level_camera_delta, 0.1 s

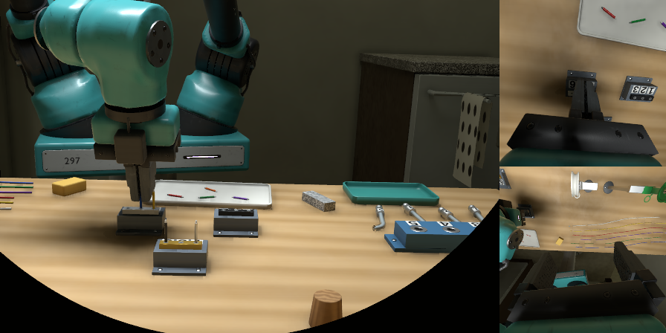R -385 -78 623, 0 100 0, -96 0 -27, 94. L -130 193 655, 1 97 26, 100 -1 -3, 2. Camera 1067, 1 24 97, 100 -3 0

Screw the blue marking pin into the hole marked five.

R500500500 L497500503500478500505
